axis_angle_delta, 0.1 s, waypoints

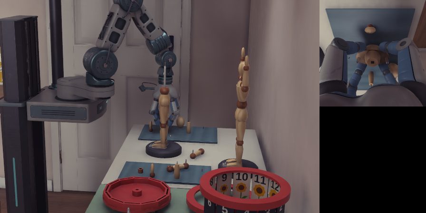R 434 43 59, 0 0 -100, 71 71 0, 49, tips 0 -34 157, 33 0 157, 0 34 157, -34 0 157. Base. Camera 620 -1902 631, -10 96 -25, 99 11 1

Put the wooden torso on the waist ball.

position: 0.0 -0.2 0.8; rotation: 0.05 -0.02 -1.00 0.4; gripper: 3.4; thumb: 0.0 0.6 -0.2; index: -1.1 0.0 -0.4; middle: 0.0 -1.1 -0.3; ring: 1.0 0.0 -0.3
base: 0.0 0.0 0.0
